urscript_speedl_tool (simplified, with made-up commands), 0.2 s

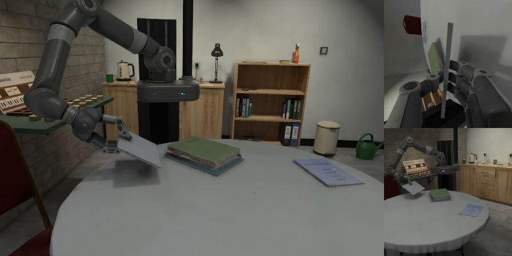R -232 309 865, 82 53 21, -51 85 -13, 2, tips 0 -19 174, 30 7 176, 0 6 177, -30 5 177. Base. Camera 434, 1 29 96, 100 -2 0

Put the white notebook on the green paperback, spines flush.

speedl(in_tool([-0.054, -0.138, 0.176, 0.01, -0.43, -0.28]), a=5)
rq_move(255)
set_thumb([0.000, 0.000, 0.000])
set_index([0.000, 0.000, 0.000])
set_middle([0.000, 0.000, 0.000])
set_ring([0.000, 0.000, 0.000])
set_base([0.000, 0.000, 0.00])
